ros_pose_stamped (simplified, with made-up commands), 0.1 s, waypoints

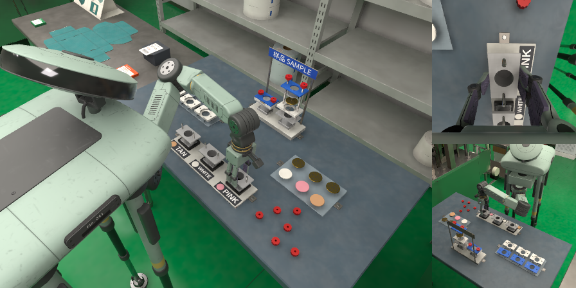R 447 -227 66, 0 0 -100, -98 21 0, 53. Base. Camera -110 -538 899, 55 40 -73, 59 -81 0
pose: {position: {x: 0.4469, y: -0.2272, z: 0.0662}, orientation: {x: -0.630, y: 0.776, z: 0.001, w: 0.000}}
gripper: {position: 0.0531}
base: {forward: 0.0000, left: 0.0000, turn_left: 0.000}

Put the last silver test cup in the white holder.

pose: {position: {x: 0.4469, y: -0.2272, z: 0.0643}, orientation: {x: -0.630, y: 0.777, z: 0.001, w: 0.000}}
gripper: {position: 0.0473}
base: {forward: 0.0000, left: 0.0002, turn_left: 0.000}
